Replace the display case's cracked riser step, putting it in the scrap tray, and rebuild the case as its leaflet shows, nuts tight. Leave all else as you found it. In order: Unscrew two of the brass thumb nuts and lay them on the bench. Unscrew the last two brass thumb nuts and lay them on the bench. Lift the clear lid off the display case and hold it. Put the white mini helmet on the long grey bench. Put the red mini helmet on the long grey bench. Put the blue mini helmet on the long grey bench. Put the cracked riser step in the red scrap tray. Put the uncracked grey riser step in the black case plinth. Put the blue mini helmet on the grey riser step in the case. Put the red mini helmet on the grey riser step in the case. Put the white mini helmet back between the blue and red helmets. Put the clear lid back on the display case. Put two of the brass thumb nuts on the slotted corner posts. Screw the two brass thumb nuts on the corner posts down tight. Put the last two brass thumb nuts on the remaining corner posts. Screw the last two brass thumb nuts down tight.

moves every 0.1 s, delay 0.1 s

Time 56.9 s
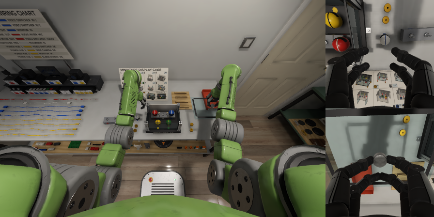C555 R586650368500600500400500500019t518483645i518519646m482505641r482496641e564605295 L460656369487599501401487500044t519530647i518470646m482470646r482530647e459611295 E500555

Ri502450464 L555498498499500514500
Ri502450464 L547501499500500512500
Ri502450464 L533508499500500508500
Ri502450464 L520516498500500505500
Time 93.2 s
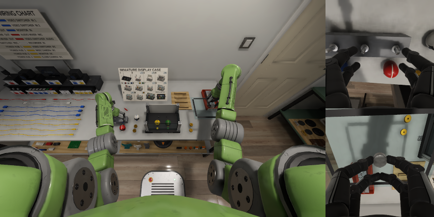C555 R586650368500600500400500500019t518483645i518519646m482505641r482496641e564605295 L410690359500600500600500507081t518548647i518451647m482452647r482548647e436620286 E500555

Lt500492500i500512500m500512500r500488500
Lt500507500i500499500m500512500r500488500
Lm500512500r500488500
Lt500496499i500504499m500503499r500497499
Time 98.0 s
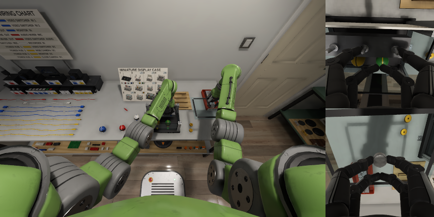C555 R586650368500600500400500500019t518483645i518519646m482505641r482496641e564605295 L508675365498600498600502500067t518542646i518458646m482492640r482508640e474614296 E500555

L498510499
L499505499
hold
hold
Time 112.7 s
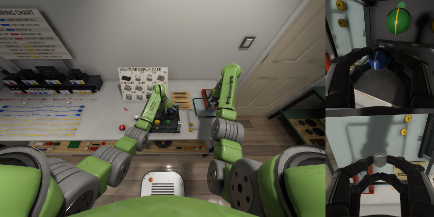C555 R586649368500600500400500500019t518483645i518519646m482505641r482496641e564604295 L515679369534594500406534501035t519525646i518474647m482474646r482525646e468627296 E500555

L499455499
L498446499t500502500i500498500m500498500r500502500
L494449497t500501501
L485462495499500503500t500501501
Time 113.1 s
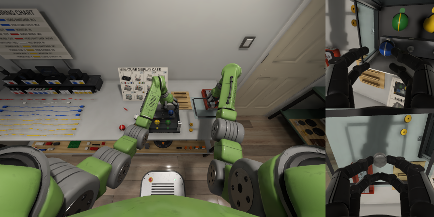C555 R586649368500600500400500500019t518483645i518519646m482505641r482496641e564604295 L514659369534594500406534501043t519529646i518471647m482471646r482529646e468623298 E500555

L474479493499500506500
L460491489499500509500
L447497486499500511500
L438499484499500513500
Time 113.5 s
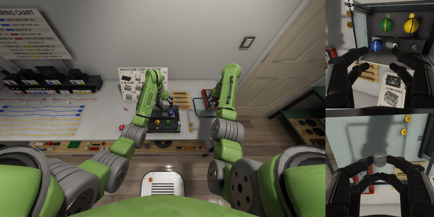C555 R586649368499600500400499500019t518483645i518519646m482505641r482496641e564604295 L499654365524597500403524500044t519530647i518470647m482470646r482530646e464622296 E500555

L433499482500500515500
L432499481499500515500
L432500481499500515500
L431500482499499516500
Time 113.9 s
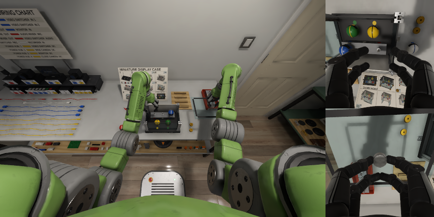C555 R586649368499600500400499500019t518483645i518519646m482505641r482496641e564604295 L472653358505600500400505500044t519530647i518470647m482470646r482530646e457619287 E500555

L431501482499499516500
L431506482499500516500
L432515481499500516500
L434532482499499515500
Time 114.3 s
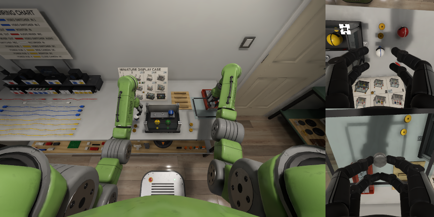C555 R586649368500600500400499500019t518483645i518519646m482505641r482496641e564604296 L444656351484599500401484499044t519530647i518470647m482470646r482530646e451620278 E500555

L439548483500499514500
L451556486500500512500
L464555489500500509500
L478542494500500506500
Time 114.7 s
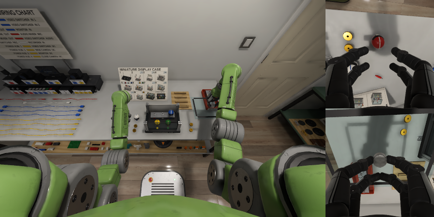C555 R586649368500600500400500500019t518483645i518519646m482505641r482496641e564604296 L423677346469595499405469499044t519530647i518470647m482470646r482530646e448633271 E500555

L489527496501500503500
L496512498
hold
hold
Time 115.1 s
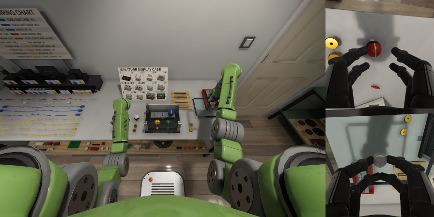C555 R586649368500600500400500500019t518483645i518519646m482505641r482496641e564604295 L420684345466594500406466498044t519530647i518470647m482470646r482530646e448636269 E500555

hold
L499500499
hold
L499500499
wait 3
L499510499500498500500
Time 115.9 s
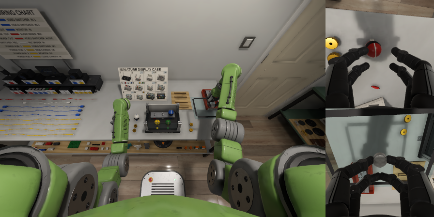C555 R586649368500600500400500500019t518483645i518519646m482505641r482496641e564604296 L420684346466594500406466499044t519530647i518470647m482470646r482530646e448636269 E500555

L499520498500496501500
L499526498
L500526499
L500522499
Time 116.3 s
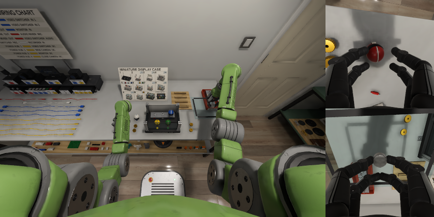C555 R586649368500600500400500500019t518483645i518519646m482505641r482496641e564604296 L420693345465594498406465495044t519530647i518470647m482470646r482530646e448638269 E500555

L500514498
L500506498
hold
L499500499
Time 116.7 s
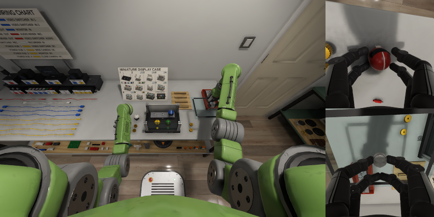C555 R586649368500600500400500500019t518483645i518519646m482505641r482496641e564604295 L420698345465594498406465495044t519530647i518470647m482470646r482530646e448639269 E500555

hold
Lt500497500i500503500m500502500r500498500
Lt500491500i500508500m500508500r500492500
Lt500488500i500512500m500511500r500488500
L500499499t500488500i500512500m500511500r500488500
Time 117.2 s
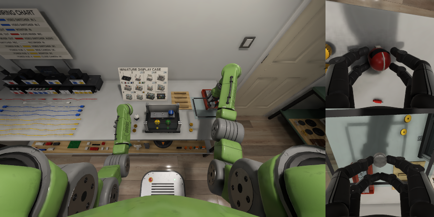C555 R586649368500600500400500500019t518483645i518519646m482505641r482496641e564604296 L420698345465594498406465495033t519524647i518475647m482475646r482525646e448639269 E500555

Lt500498499i500503499m500502499r500498499
Lt500493496i500510495m500509496r500491496
Lt500488494i500518492m500517493r500484493
L499499500t500486494i500520492m500519493r500481493
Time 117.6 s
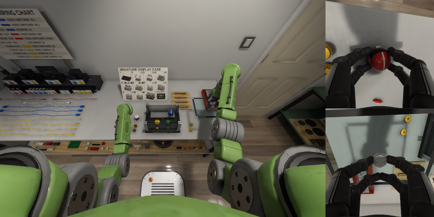C555 R586649368500600500400500500019t518483645i518519646m482505641r482496641e564604296 L420698345465594498406465495028t519521646i518477646m482477646r482522646e448639269 E500555

L499498499
L499494499t499488496r500483494
L500487499
L501472500
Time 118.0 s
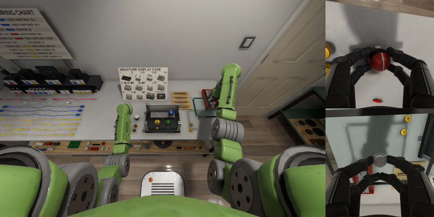C555 R586649368500600500400500500019t518483645i518519646m482505641r482496641e564604295 L420697345465594498406465495026t519520646i518478646m482477646r482521646e448639269 E500555

L503457500
L510445503
L519438507
L533436512499500500500
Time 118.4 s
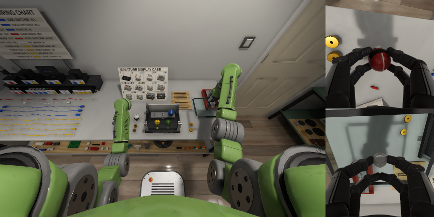C555 R586649368500600500400500500019t518483645i518519646m482505641r482496641e564604296 L423678347465594499406465495026t519520646i518478646m482477646r482521646e449633272 E500555

L544439516
L554450520
L560463522499501499500
L563479523
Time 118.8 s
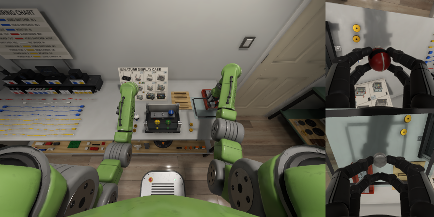C555 R586649368500600500400500500019t518483645i518519646m482505641r482496641e564604296 L442656354465594499406465496026t519520646i518478646m482477646r482521646e456620283 E500555

L563491523
L561497521
L558499520501501499500
L550500517
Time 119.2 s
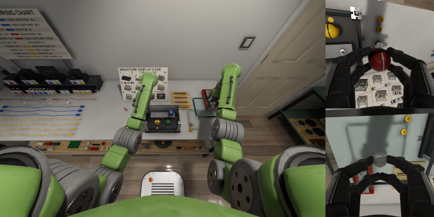C555 R586649368500600500400500500019t518483645i518519646m482505641r482496641e564604295 L467653363465594498406465497026t519520646i518478646m482477646r482521646e467613295 E500555

L540503513501501499500
L527514508
L515527504
L505538501
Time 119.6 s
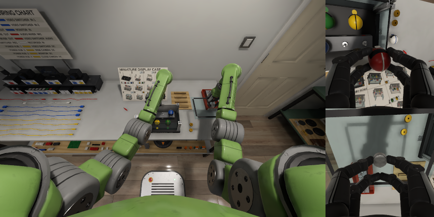C555 R586649368500600500400500500019t518483645i518519646m482505641r482496641e564604295 L482657369465594498406465498026t519520646i518478646m482477646r482521646e474615300 E500555

L500542499
L498535499
L499523499
L499510498
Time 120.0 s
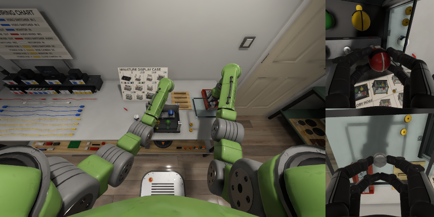C555 R586649368500600500400500500019t518483645i518519646m482505641r482496641e564604295 L483672369465594498406465498026t519520646i518478646m482477646r482521646e474621299 E500555

L499502498
hold
hold
hold
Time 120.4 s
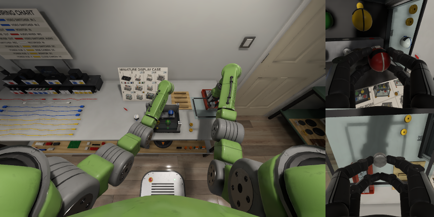C555 R586649368500600500400500500019t518483645i518519646m482505641r482496641e564604295 L483674369466594499406466497026t519520646i518478646m482477646r482521646e473622299 E500555

hold
hold
L498498498
hold
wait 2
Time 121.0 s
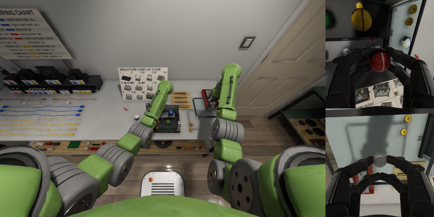C555 R586649368500600500400500500019t518483645i518519646m482505641r482496641e564604295 L483674369466594499406466497026t519520646i518478646m482477646r482521646e473622299 E500555

L499502498500502501500
L499505498500503501500
L499509497
L498511498
L499512498
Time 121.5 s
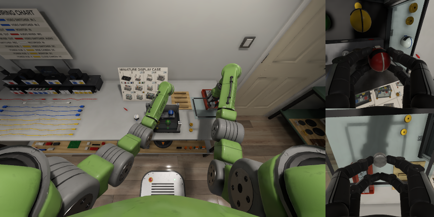C555 R586649368500600500400500500019t518483645i518519646m482505641r482496641e564604295 L483677369465594500406465500026t519520646i518478646m482477646r482521646e473623298 E500555

L499510499
L499507499m500519493
L498505499
L499502498
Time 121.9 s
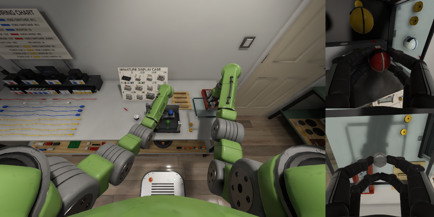C555 R586649368500600500400500500019t518483645i518519646m482505641r482496641e564604295 L483681369465594500406465500026t519520646i518478646m482477646r482521646e473624298 E500555

hold
hold
hold
Lt500494498i500510497m500510497r500491497
Lt500499500i500501500m500501500r500499500
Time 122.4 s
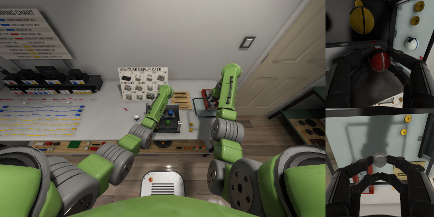C555 R586649368500600500400500500019t518483645i518519646m482505641r482496641e564604295 L483681369465594500406465500026t519520646i518478646m482478646r482521646e473624298 E500555

Lt500501500i500499500m500499500r500501500
Lt500501500i500499500m500498500r500501500
L498493499t500502500i500498500m500498500r500502500
L498484499t500502500i500497500m500497500r500502500
